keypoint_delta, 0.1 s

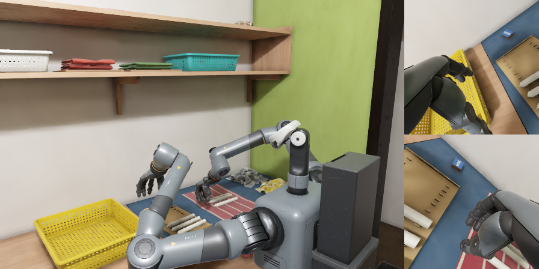R -2 594 1308, 0 100 0, -63 0 77, 26, tips 17 26 124, 25 68 124, 6 68 125, -14 67 121. L -192 462 1059, 0 100 0, 69 0 -73, 96, tips 17 13 122, 29 -106 123, 6 -107 125, -18 -107 121. Base. Camera 663, 0 20 98, 100 2 0

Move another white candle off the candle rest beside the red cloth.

R473499475500501502499500501t500500500i500500500m500500500r500500500 L500500500
